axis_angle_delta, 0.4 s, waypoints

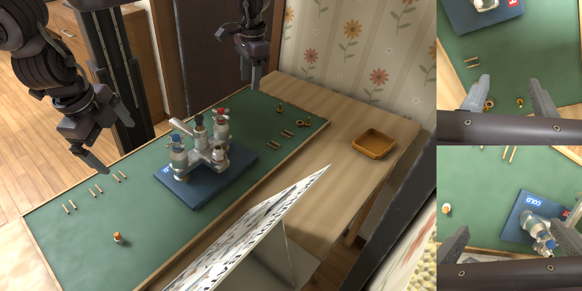R 448 -201 202, -6 28 -96, -56 79 26, 110. L 424 203 193, 0 0 -100, -97 26 0, 53. Base. Camera 934 -298 580, -60 45 -66, 62 78 -4

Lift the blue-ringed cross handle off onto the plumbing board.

right position: 1.2 0.9 1.8; rotation: -0.62 -0.23 0.75 15.5
left position: 0.0 0.0 0.0
base: 0.0 0.0 0.0
